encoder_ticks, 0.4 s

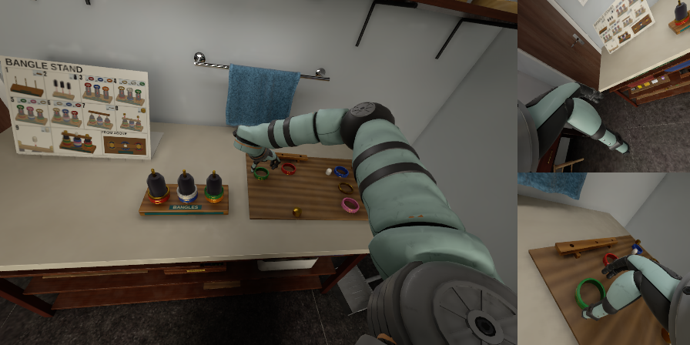R joints 100 69 -111 82 -137 93 -62, 594 -450 48, 21 -4 -98, -16 -99 0, 68, tips 12 -1 105, 18 80 105, 3 80 105. L joints -24 84 79 131 134 -112 69, 337 400 306, 0 0 -100, -100 0 0, 81, tips 13 10 103, 18 -89 104, 3 -90 105. Torso joints 161. Base. Head -37 31. Camera 188 -54 521, 55 -51 -66, -58 -80 14
3185,2831,789,2986,487,3100,1341,68,12,-1,105,18,80,105,3,80,105,1774,3000,2949,3542,3573,773,2832,81,13,10,103,18,-89,104,3,-90,105,161,0,0,2048,1630,2400

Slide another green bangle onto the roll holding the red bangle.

3151,2809,795,2957,490,3075,1356,68,12,-1,105,18,80,105,3,80,105,1775,3000,2949,3542,3573,773,2832,81,13,10,103,18,-89,104,3,-90,105,161,0,0,2048,1631,2401
